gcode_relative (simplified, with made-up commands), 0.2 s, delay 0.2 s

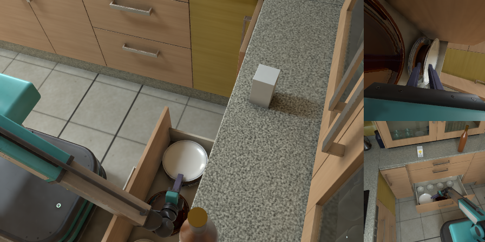R 639 247 75, -13 90 -41, -5 41 91, 26. Camera 925 -249 1457, -24 48 -84, 93 36 -6

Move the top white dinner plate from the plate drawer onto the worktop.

G91 G1 X0.0 Y0.0 Z0.0 A0.0 B0.0 C0.0 S3.7
